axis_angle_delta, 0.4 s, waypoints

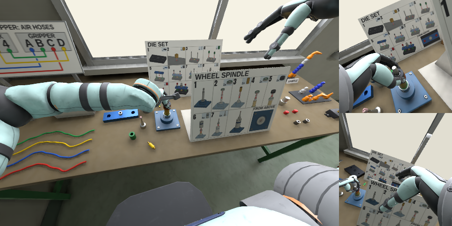R 378 -313 386, 12 46 -88, 97 -26 0, 81, tips 13 -10 103, 18 89 104, 3 90 105. L 470 -115 125, -2 -42 -91, -100 6 0, 22, tips 16 -22 104, 21 -56 105, 8 -58 105. Base. Head -15 44. Camera 148 -24 492, 59 -19 -79, -26 -96 4

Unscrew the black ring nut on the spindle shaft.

right position: 0.0 0.0 0.0; thumb: 0.0 0.0 0.0; index: 0.0 0.0 0.0
left position: 0.0 0.0 0.1; rotation: -0.15 0.93 -0.35 0.3; gripper: 0.8; thumb: -0.2 -1.9 -0.7; index: -0.1 0.7 -0.2; middle: -0.2 0.9 -0.3
base: 0.0 0.0 0.0
head: 0.1 0.0
